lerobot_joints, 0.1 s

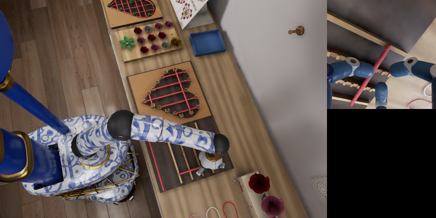R joints 12 27 -13 82 -3 68 67, 528 -223 56, 0 -16 -99, 0 -99 16, 25, tips 0 -20 132, 18 11 133, -18 10 133. Torso joints 286. Base. Camera 258 -270 1092, 15 31 -94, 95 -29 6
{"j1.pos": 12.3, "j2.pos": 27.1, "j3.pos": -12.9, "j4.pos": 81.6, "j5.pos": -3.1, "j6.pos": 68.2, "j7.pos": 67.2, "grip.pos": 18, "thumb_x.pos": 0.0, "thumb_y.pos": -20.3, "thumb_z.pos": 132.2, "index_x.pos": 18.2, "index_y.pos": 10.7, "index_z.pos": 132.6, "middle_x.pos": -17.9, "middle_y.pos": 10.1, "middle_z.pos": 132.9, "t1.pos": 285.8, "forward.pos": 0.0, "left.pos": 0.0, "turn_left.pos": 0.0}

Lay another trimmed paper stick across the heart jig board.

{"j1.pos": 12.1, "j2.pos": 27.1, "j3.pos": -13.0, "j4.pos": 82.0, "j5.pos": -3.2, "j6.pos": 67.7, "j7.pos": 67.3, "grip.pos": 18, "thumb_x.pos": 0.0, "thumb_y.pos": -20.3, "thumb_z.pos": 132.2, "index_x.pos": 18.9, "index_y.pos": 11.1, "index_z.pos": 132.6, "middle_x.pos": -18.0, "middle_y.pos": 10.8, "middle_z.pos": 133.0, "t1.pos": 285.8, "forward.pos": 0.1, "left.pos": 0.0, "turn_left.pos": 0.0}
